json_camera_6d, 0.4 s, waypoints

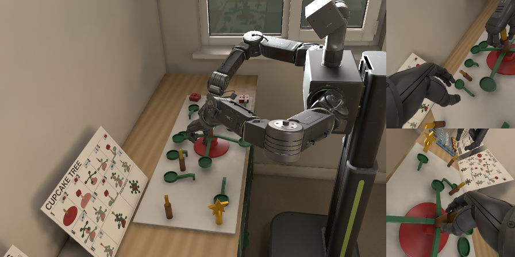R 74 -6 1519, 9 80 60, -63 51 -58, 23, tips 12 19 105, 20 55 105, 5 55 105, -9 36 47, -18 35 43. L 23 46 1292, 8 82 57, 85 25 -47, 27, tips 13 -20 105, 20 -59 105, 6 -59 105, -9 -33 56, -18 -33 50. Base. Camera 991, -8 -82 -57
{"right": {"position": [0.074, -0.006, 1.519], "rotation": [0.768, 0.325, -0.552, -0.634, 0.507, -0.583], "gripper": 0.023, "thumb": [0.012, 0.019, 0.105], "index": [0.020, 0.055, 0.105], "middle": [0.005, 0.055, 0.105], "ring": [-0.009, 0.036, 0.047], "little": [-0.018, 0.035, 0.043]}, "left": {"position": [0.023, 0.046, 1.292], "rotation": [0.525, -0.521, 0.673, 0.847, 0.246, -0.471], "gripper": 0.027, "thumb": [0.013, -0.020, 0.105], "index": [0.020, -0.059, 0.105], "middle": [0.006, -0.059, 0.105], "ring": [-0.009, -0.033, 0.056], "little": [-0.018, -0.033, 0.050]}, "base": [0.000, 0.000, 0.000]}

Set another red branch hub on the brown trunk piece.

{"right": {"position": [0.071, -0.031, 1.500], "rotation": [0.768, 0.325, -0.552, -0.634, 0.507, -0.584], "gripper": 0.067, "thumb": [0.012, -0.004, 0.105], "index": [0.020, 0.081, 0.106], "middle": [0.005, 0.081, 0.105], "ring": [-0.009, 0.034, 0.052], "little": [-0.018, 0.033, 0.047]}, "left": {"position": [0.022, 0.046, 1.292], "rotation": [0.525, -0.521, 0.673, 0.848, 0.246, -0.471], "gripper": 0.027, "thumb": [0.012, -0.020, 0.105], "index": [0.020, -0.059, 0.105], "middle": [0.005, -0.059, 0.105], "ring": [-0.009, -0.033, 0.055], "little": [-0.017, -0.033, 0.050]}, "base": [0.000, 0.000, 0.000]}
